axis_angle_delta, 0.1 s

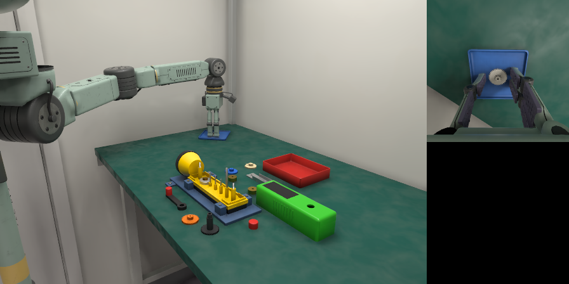R 907 40 26, 0 0 -100, -89 -46 0, 48. Base. Camera -29 -739 376, 73 61 -31, 64 -77 -2

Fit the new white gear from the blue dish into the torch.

position: 0.0 0.0 -0.5; rotation: 0.10 -0.28 -0.95 0.3; gripper: 2.5
base: 0.0 0.0 0.0
